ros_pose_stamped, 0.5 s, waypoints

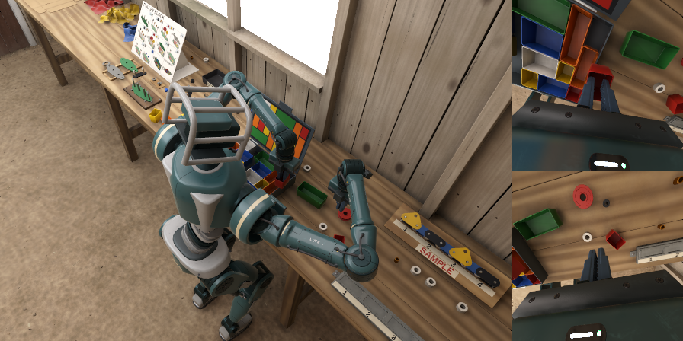R 349 -320 180, 0 -1 -100, 1 -100 1, 4. L 325 -60 129, 0 0 -100, 19 -98 0, 13. Base. Camera -382 -656 1274, 44 46 -77, 73 -68 1
right_pose: {position: {x: 0.3490, y: -0.3202, z: 0.1799}, orientation: {x: 1.000, y: 0.005, z: 0.001, w: 0.003}}
right_gripper: {position: 0.0036}
left_pose: {position: {x: 0.3251, y: -0.0595, z: 0.1295}, orientation: {x: 0.996, y: 0.095, z: -0.002, w: 0.001}}
left_gripper: {position: 0.0135}
base: {forward: 0.0000, left: 0.0000, turn_left: 0.000}

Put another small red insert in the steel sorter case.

right_pose: {position: {x: 0.3487, y: -0.3202, z: 0.1801}, orientation: {x: 1.000, y: 0.005, z: 0.001, w: 0.004}}
right_gripper: {position: 0.0070}
left_pose: {position: {x: 0.3885, y: -0.0279, z: 0.1024}, orientation: {x: 1.000, y: -0.003, z: 0.001, w: 0.001}}
left_gripper: {position: 0.0169}
base: {forward: -0.0001, left: 0.0001, turn_left: 0.000}
